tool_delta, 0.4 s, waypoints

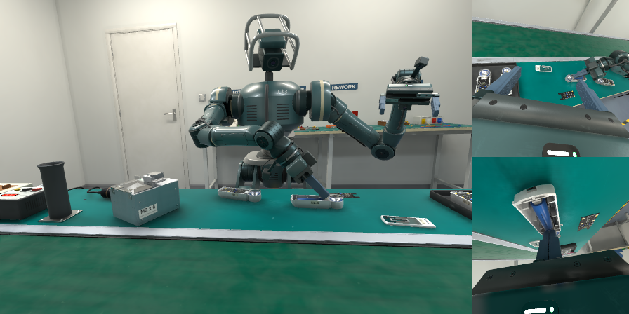R 221 221 601, 66 74 -13, 19 0 98, 0. L 474 18 673, -46 48 -74, -87 -8 49, 110. Base. Camera 1019, -1 19 98, 100 4 0

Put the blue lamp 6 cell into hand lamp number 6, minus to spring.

R499500494500500500505 L500500500 B500500500
